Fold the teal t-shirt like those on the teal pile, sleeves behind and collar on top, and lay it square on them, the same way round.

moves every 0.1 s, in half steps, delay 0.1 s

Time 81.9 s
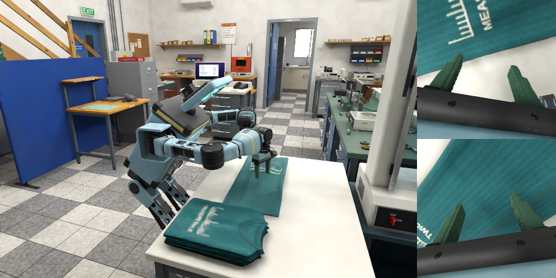C519 R569654556504600497425501434070e504608513 L552654615501600501425502434070e562606691

R555522533499470498500 L488522451498472501500
R552524532497472499500 L489526455498474501500
R550526530497474499500 L490526457500474500500
R545528528498476501500 L491526459500476500500
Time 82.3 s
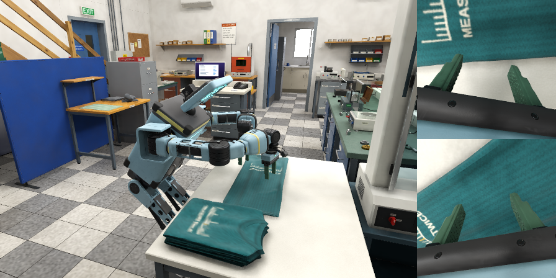C519 R580659564505600497441500419070e511610526 L549659605501600501441501419070e563609680

R542528527500478500500 L490528461498478501500e498508460
R540528526499480498500 L489528466498480501500
R536526523499482498500 L492524469498480501500
R533522520499482498500 L493522471498482501500
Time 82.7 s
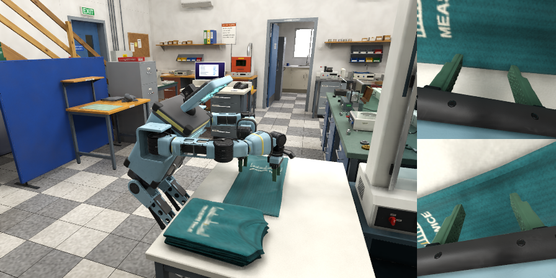C519 R590665570505600497456500410070e516612539 L547665597500600501456501410070e563611671

R527520515498484501500 L495520474500486500500
R516512509 L497512486500492500500
R506504504499498498500
hold
